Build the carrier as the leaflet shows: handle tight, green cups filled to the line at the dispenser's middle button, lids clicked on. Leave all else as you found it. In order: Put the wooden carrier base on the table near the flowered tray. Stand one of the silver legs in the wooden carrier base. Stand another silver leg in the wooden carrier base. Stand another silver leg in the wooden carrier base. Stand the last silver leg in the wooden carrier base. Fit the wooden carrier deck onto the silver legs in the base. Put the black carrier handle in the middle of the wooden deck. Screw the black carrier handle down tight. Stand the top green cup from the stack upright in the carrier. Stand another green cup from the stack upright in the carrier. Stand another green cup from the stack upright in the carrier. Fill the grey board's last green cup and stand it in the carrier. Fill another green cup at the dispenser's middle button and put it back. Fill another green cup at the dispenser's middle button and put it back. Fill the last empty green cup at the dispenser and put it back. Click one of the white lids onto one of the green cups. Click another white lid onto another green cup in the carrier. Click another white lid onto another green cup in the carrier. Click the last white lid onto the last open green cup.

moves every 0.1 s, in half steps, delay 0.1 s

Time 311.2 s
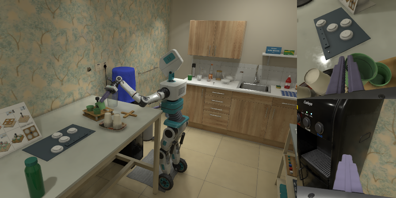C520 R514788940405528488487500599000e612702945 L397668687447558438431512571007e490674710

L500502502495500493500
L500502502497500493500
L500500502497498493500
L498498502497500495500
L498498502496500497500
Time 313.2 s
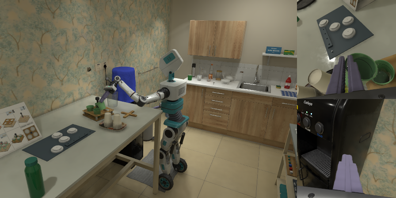C520 R514788940405528488487500599000e612702945 L396668688452559435432522570007e486674713

hold
hold
hold
hold
hold
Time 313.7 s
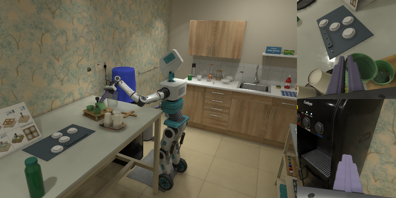C520 R514788940405528488487500599000e612702945 L396668688452559435432522570007e486674713

L502498500
L504498499505500507500
L507498497511500516500
L507496495516500523500
L505494497517502528500
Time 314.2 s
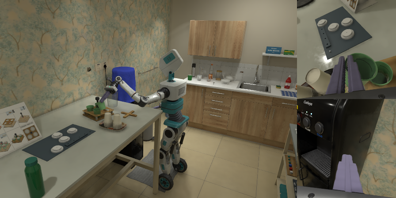C520 R514788940405528488487500599000e612702945 L397668687447558438430512571007e489674711

L505494497515502527500
L505496497515500527500
L502498500516500525500e538504479
L502500500516500523500
L500500500513500521500
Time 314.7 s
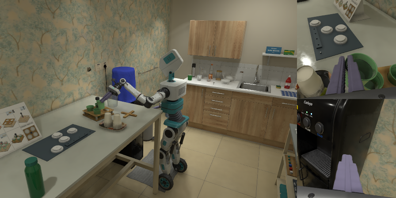C520 R514788939405528488487500599000e612702945 L398667687433551447431484571007e502673703

L500502500509500516500
L500502500506500509500
L500500500505500505500
hold
hold
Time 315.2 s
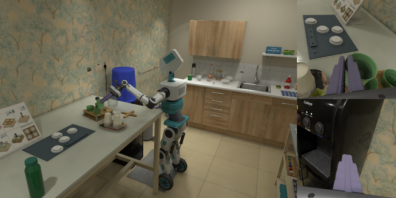C520 R514788940405528488487500599000e612702945 L398668687428548450433471569007e508674700

hold
hold
hold
hold
hold
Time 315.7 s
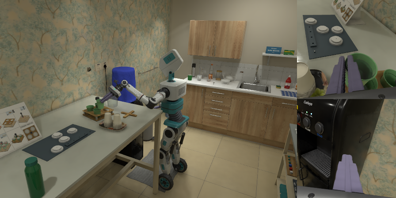C520 R514788940405528488487500599000e612702945 L398668687428548450433471569007e508674700

hold
L508502522500506502500
L514506543500512502500
L522506559500516500500e522508492
L526508572500520498500e522510492
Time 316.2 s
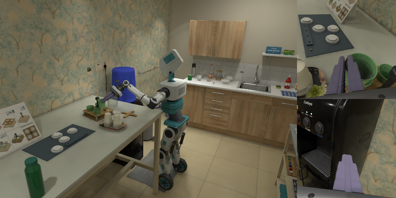C520 R514788940405528488487500599000e612702945 L400668693424547454438471573007e511674699

L528510582500522500500e524508492
L527514584500522500500e524506492
L520524567500518498500
L508534544500514498500
L496538522
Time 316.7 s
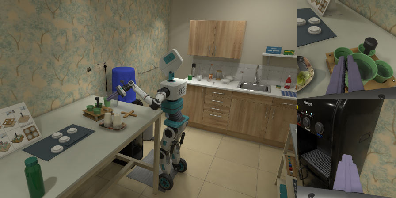C520 R514788940405528488487500599000e612702945 L407673713418547468452472583007e517676697

L491536506
L494522501
hold
hold
hold
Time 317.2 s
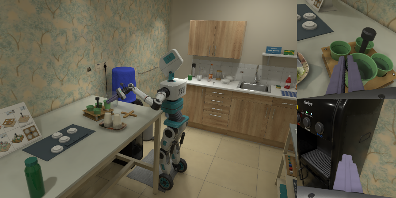C520 R514788939405528488487500599000e612702945 L405679714417547470454472584007e519676697

hold
hold
hold
L489508492
L480518486
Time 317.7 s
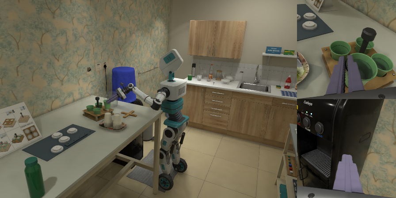C520 R514788940405528488487500599000e612702945 L405679714417547470454472584007e519676697

L485528491
L494534497
L500536500e513506496
L502534500e511508496
L502528500
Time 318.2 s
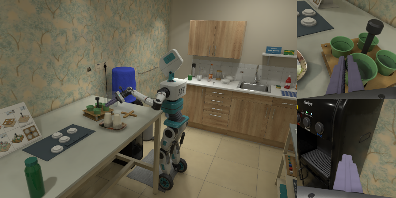C520 R514788939405528488487500599000e612702945 L402688712417547470453472584007e521676696

L500520500500500500517
L500512500
hold
hold
hold
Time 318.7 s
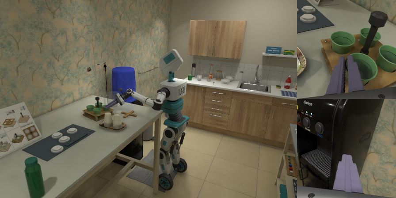C520 R514788940405528488487500599000e612702945 L402692712417547470454472584013e522677696

hold
hold
hold
hold
hold
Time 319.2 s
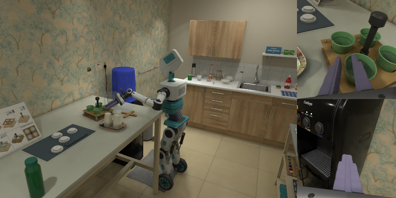C520 R514788940405528488487500599000e612702945 L402692712417547470454472584024e522677696

L508482499
L515464497
L506462481502500502500
L485472461502500502503
L460482438504500503500e492506501
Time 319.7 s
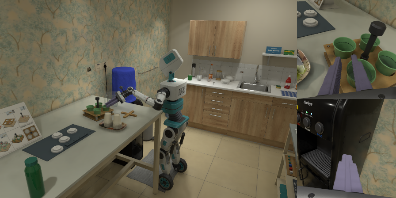C520 R514788940405528488487500599000e612702945 L404685709417547470454471584024e523676696

Re492498501 L447492425503502505500e483508503
L448496428503502507500
L460496442
L477498467
hold
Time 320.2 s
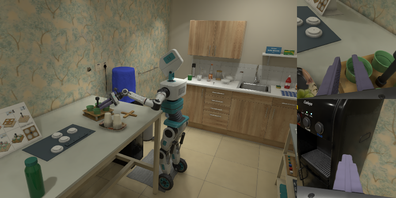C520 R514788940405528488487500599000e611702946 L392683692415545472455467583027e519677697

hold
hold
hold
hold
L487520502500498502500
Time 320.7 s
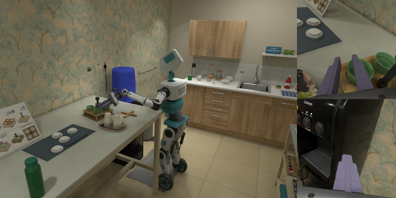C520 R514788939405528488487500599000e611702946 L391683692415545472456467583027e519677697

L475540504
L473546505
L479538502
L490522500
hold
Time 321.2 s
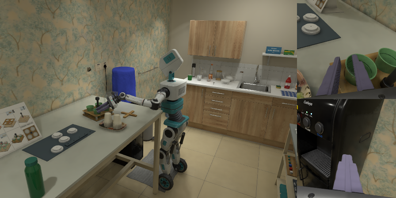C520 R514788940405528488487500599000e611702946 L386692692415544471455467583027e516676697

L500500500
L500500500500500500473
hold
hold
hold
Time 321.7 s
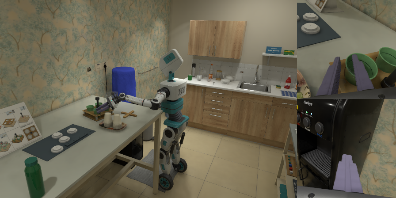C520 R514788940405528488487500599000e611702946 L386692692415544471455467583016e516676698

L500500500
hold
hold
hold
hold
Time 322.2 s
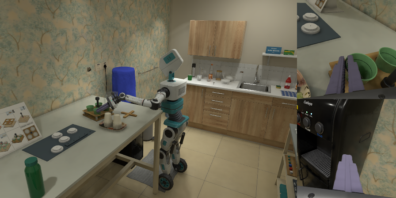C520 R514788940405528488487500599000e611702946 L386692693415544471455467583007e516676698

hold
hold
hold
hold
hold
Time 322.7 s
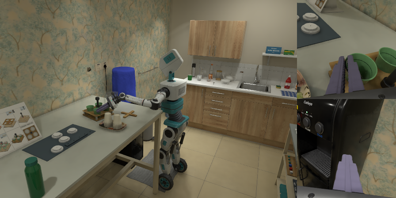C520 R514788940405528488487500599000e611702946 L386692693415544471455467583007e516676698

hold
hold
L500466500e491504503
L500428500e479504504
L498402502500504498500
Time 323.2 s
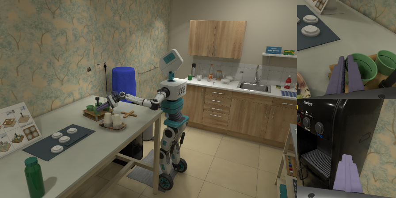C520 R514788940405528488487500599000e611702946 L386687692415544471455467583007e515677698

L495388503500510500500
L493372503500516500500
L493362505500520502500
L498362520500522502500
L507370538498524502500
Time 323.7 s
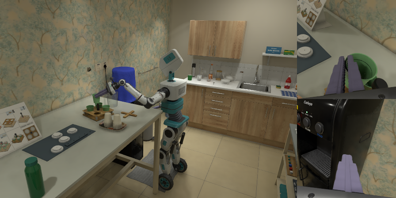C520 R514788940405528488487500599000e611702946 L385654694412545484467467588007e502674703

L526398572498526500500
L544432606500526500500
L557468622500524502500
L562496629500522502500
L561516633500522500500
